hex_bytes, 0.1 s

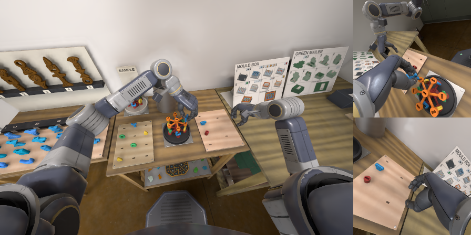R 304 482 361, 0 100 0, -18 0 98, 33, tips 15 23 124, 24 71 125, 7 71 125, -10 40 66, -21 39 60. L 45 431 340, 0 100 -1, -94 0 33, 4, tips 15 -38 124, 23 -56 126, 6 -57 125, -10 -43 55, -22 -41 51. Base. Head -3 52. Camera 594, 0 79 62, 100 0 0

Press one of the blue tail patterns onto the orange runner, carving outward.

800800800800800800A868008008008008008008008008008008008008008008008008008007FF808811FFF800800800800800800800800800800800800800800800800800800800800
